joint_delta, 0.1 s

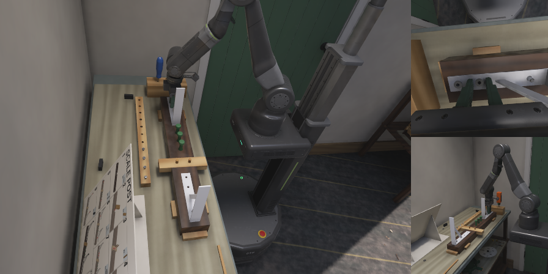R joints 14 41 103 0 36 -14, 448 -162 78, 0 0 -100, 0 100 0, 23. Torso joints 522. Base. Camera 645 829 871, -27 -67 -69, -96 21 17

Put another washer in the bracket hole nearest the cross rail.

R500500500500500500506 B500500500
